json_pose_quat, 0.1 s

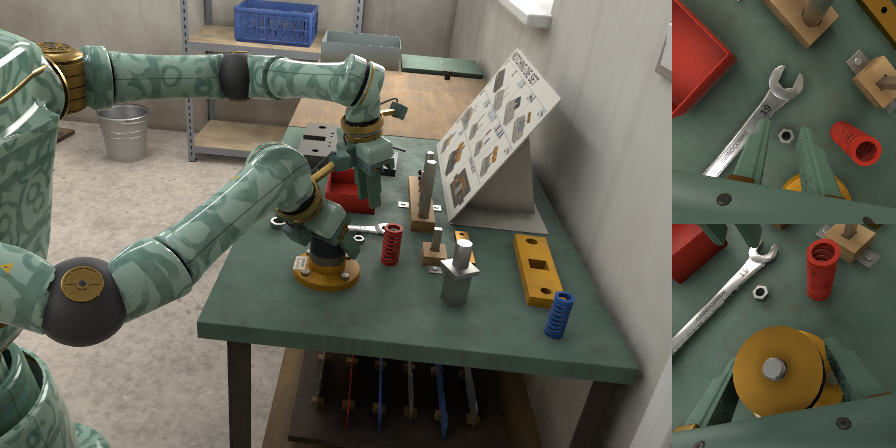R 616 187 56, 30 57 -77, 89 -46 0, 74. L 656 311 84, 16 14 -98, 63 -78 -1, 27. Base. Camera 743 -623 535, -13 87 -48, 98 19 7
{"right": {"position": [0.616, 0.187, 0.056], "rotation": [0.176, -0.804, -0.487, -0.291], "gripper": 0.074}, "left": {"position": [0.656, 0.311, 0.084], "rotation": [0.039, -0.938, -0.331, -0.098], "gripper": 0.027}, "base": [0.000, 0.000, 0.000]}

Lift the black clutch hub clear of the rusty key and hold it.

{"right": {"position": [0.616, 0.186, 0.056]}, "left": {"position": [0.656, 0.310, 0.083], "rotation": [0.039, -0.937, -0.332, -0.098], "gripper": 0.023}}
